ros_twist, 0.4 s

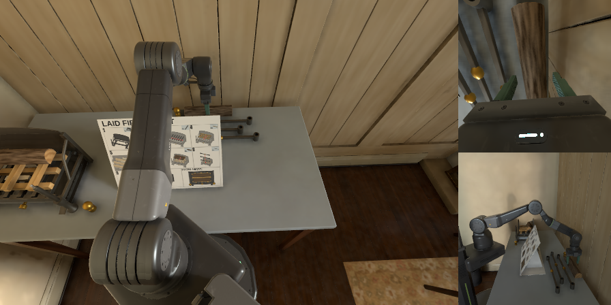R 446 -603 48, 0 1 -100, 66 -75 -1, 72. Base. Camera -124 -59 809, 34 -43 -83, -78 -62 0

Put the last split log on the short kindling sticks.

twist: {linear: {x: -0.001, y: -0.001, z: -0.076}, angular: {x: 0.00, y: 0.00, z: 0.00}}
gripper: {position: 0.072}
cmd_vel: {linear: {x: 0.000, y: 0.000}, angular: {z: 0.000}}
